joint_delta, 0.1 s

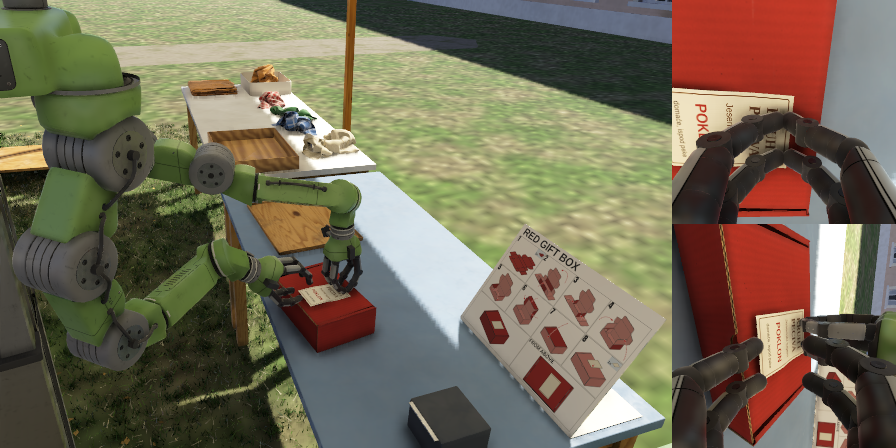R joints -37 -34 37 90 -21 -56 65, 493 -20 128, 83 8 -56, 56 -4 83, 32, tips 18 -25 146, 18 24 147, -18 24 147, -18 -24 147. L joints -23 40 25 17 28 -96 -127, 617 -23 95, 4 0 -100, 100 1 4, 0, tips 19 5 147, 18 -7 146, -18 -6 146, -18 7 146. Torso joints 786. Base. Camera -2 -1006 848, 46 77 -45, 86 -50 3

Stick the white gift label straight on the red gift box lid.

R487435521565501450519523t500486500i500514500m500514500r500486500 L501505485498499511493500t500496499i500506499m500503499r500497499 B500500500
